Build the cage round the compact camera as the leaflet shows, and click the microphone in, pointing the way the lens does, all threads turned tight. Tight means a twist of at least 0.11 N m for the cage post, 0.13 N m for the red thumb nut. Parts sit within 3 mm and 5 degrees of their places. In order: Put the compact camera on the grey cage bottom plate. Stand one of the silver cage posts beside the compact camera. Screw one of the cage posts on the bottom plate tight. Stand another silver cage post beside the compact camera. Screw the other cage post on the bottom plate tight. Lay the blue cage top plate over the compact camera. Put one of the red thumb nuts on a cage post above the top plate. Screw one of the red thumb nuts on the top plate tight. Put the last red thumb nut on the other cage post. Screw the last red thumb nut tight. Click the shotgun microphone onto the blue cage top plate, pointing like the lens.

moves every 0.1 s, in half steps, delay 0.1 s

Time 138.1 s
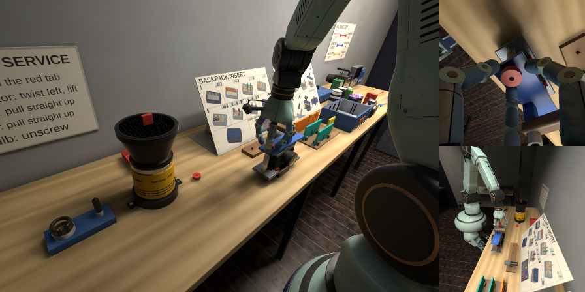C532 R547581385499600500514500599038t500473646i524513646m476513647e552456324

R500500500500390500500
R500502500500390500500
R500502500500388500500
R500500500500388500500
R500500500502390499500
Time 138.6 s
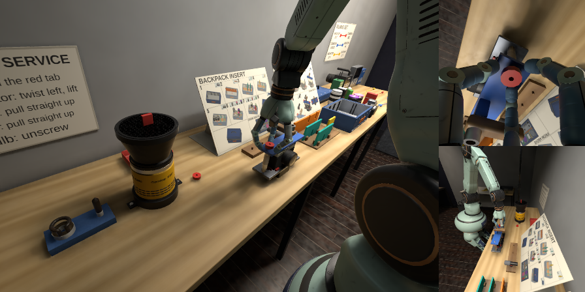C532 R547581384500600499422501562038t500473646i524513646m476513647e552456325

R500500500503388500500
R500500500500388500500
R500500500500388500500
R500500500500388500500
R500500500502390499500
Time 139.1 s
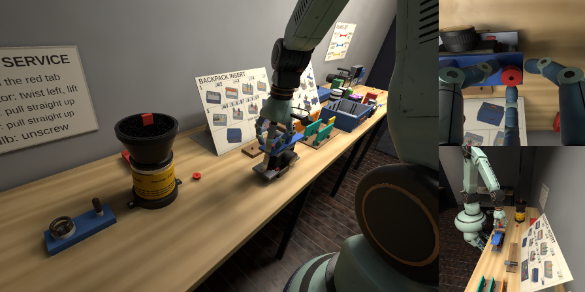C532 R547581385501600499407500463038t500473646i524513646m476513647e552456324

R500500500502390499500
R500500500500388500500
R500500500500388500500
R500500500500412500500
R500500500500458500500
